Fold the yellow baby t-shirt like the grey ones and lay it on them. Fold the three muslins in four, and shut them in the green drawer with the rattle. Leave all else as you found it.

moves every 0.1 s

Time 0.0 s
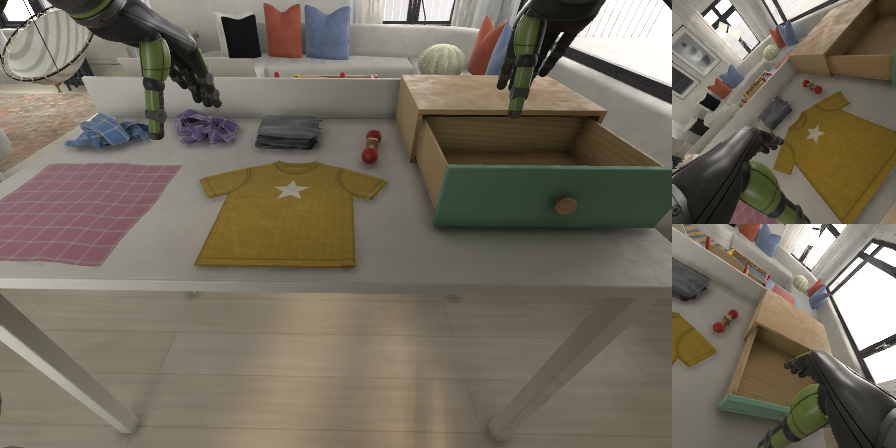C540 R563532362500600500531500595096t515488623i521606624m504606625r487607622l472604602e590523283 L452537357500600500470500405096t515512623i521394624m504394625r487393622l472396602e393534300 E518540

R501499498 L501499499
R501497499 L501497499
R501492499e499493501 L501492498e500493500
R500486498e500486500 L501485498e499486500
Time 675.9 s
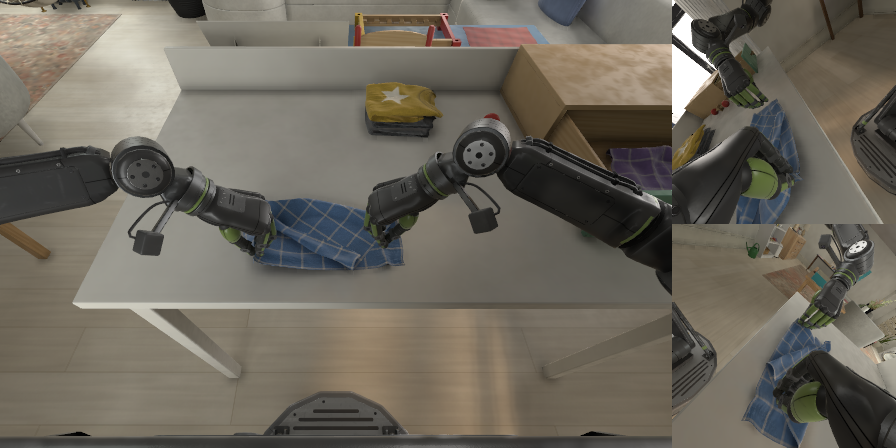C554 R526616329501600500400501497000t513544623i522550625m503551625r487551622l472553609e610575290 L468615324500600500400500491000t513463625i518449625m504452626r488453622l473451609e383551283 E500554

Rt501496501i501505502m499505501r500505500l499505501
R501501498500499500500t501484501i502515502m499511501r500515501l499511501
R501502497t501478501i501516501m499519501r500518500l500518500
R501503497500499500500t500482500i500515499m501515499r500512499l501515499
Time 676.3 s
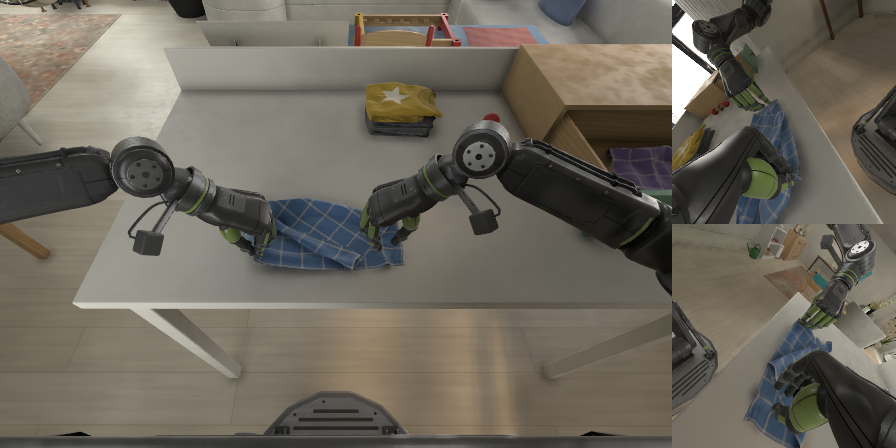C554 R526617328501600500400501496024t514527624i524565627m502566626r487566622l472567610e610575290 L468615324500600500400500491000t513463625i518449625m504452626r488453622l473451609e383551283 E500554

R501503497t500490500i498510499m501510499r500508499l500510499
R502503497500499500500l500505500
R502503497t501499500r500503500l500502500
R501504497500499500500i499500499m501500500
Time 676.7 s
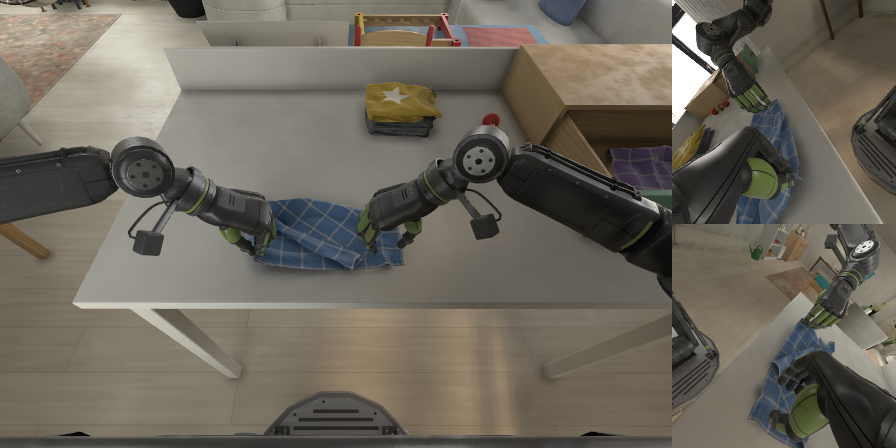C554 R526618327501600500400501495037t514521624i522572626m503572625r487572621l472574609e610576289 L468615324500600500400500491000t513463625i518449625m504452626r488453622l473451609e383551283 E500554

R501503497
R501503497500499500500
R502503497
R502503497500499501500
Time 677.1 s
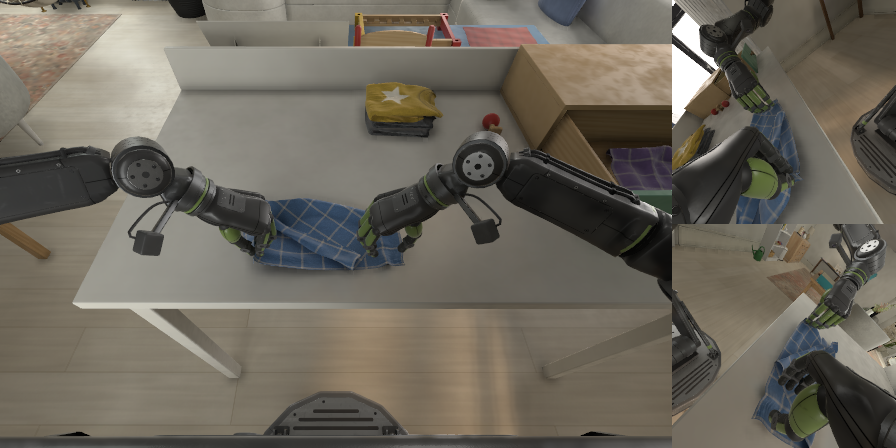C554 R527620327501600500400501493036t514521624i521572625m504572625r487572621l472574609e611577289 L468616324500600500400500491000t513463625i518449625m504452626r488453622l473451609e383551283 E500554

R501503497
R501503497500499500500
R501502497
R501501498500499500500
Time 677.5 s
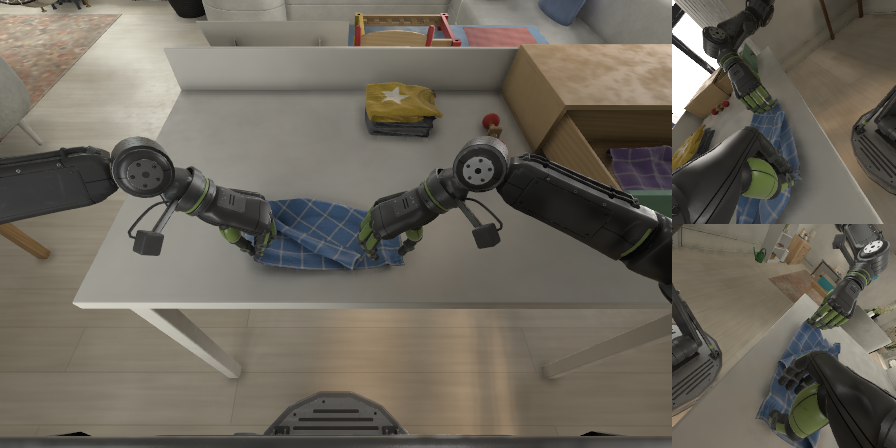C554 R527622326501600500400501492036t514521624i521572625m504572625r487572621l472574609e611577288 L468616324500600500400500491000t513463625i518449625m504452626r488453622l473451609e383551283 E500554

hold
hold
hold
R500503499
R500511499
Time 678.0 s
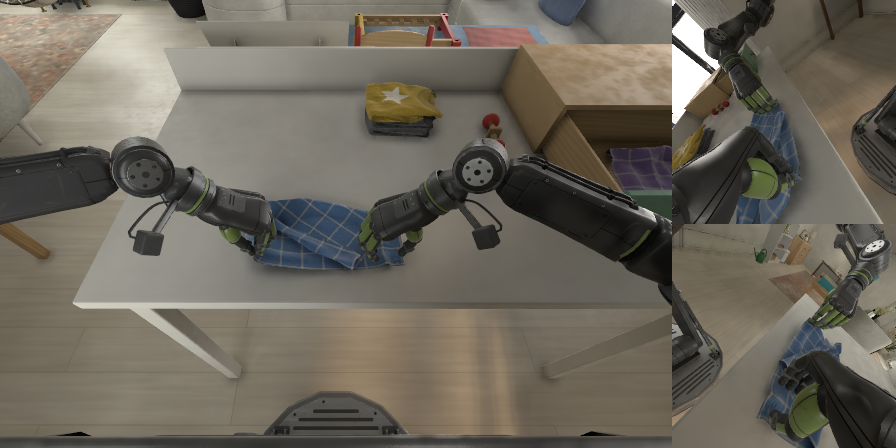C554 R527622326500600500400500492036t514521624i521572625m504572625r487572621l472574609e611578288 L468616324500600500400500491000t513463625i518449625m504452626r488453622l473451609e383551283 E500554

R500513498
R501508499
R501503499
R501504499t501503500i500499500m500499500r500495500l500495500
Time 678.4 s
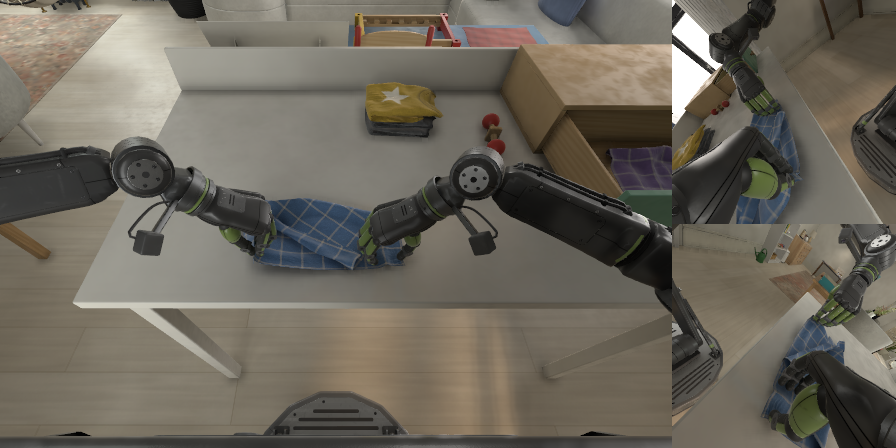C554 R527626326500600500400500491036t514521624i521572625m504572625r487572621l472574609e611579287 L468615324500600500400500491000t513463625i518449625m504452626r488453622l473451609e383551283 E500554

R501503499t501507500i500497500m500498500
Rt501512498i500495499m500497499
Ri500495499r500498500l500498500
Rt501505499i500497500m500498500r500497500l500497500
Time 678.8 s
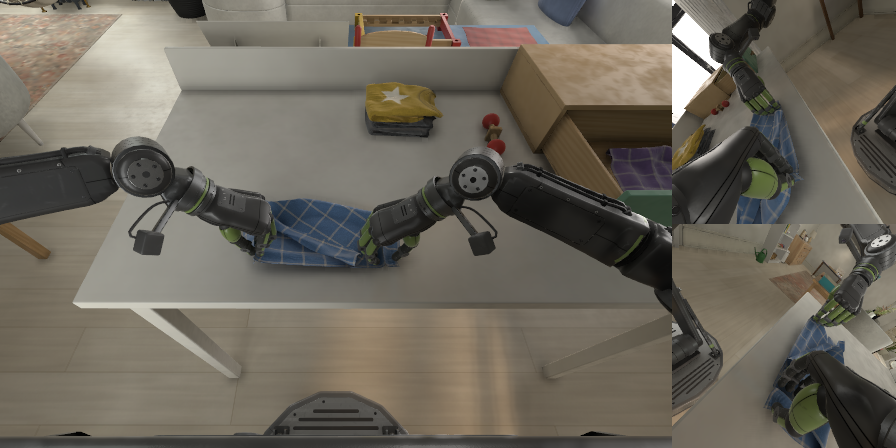C554 R527626326500600500400500491022t516532622i521568624m504569624r487567621l472569609e611579287 L468616324500600500400500491000t513463625i518449625m504452626r488453622l473451609e383551283 E500554

R501502499t500498501i500499501
Rr500498500l500498500
Rt500497501m500499500r500498500l500498500
Rr500498500l500498500
Rt500498501
Rl500499500
Rr500499500
R502502499500500500500l500499500
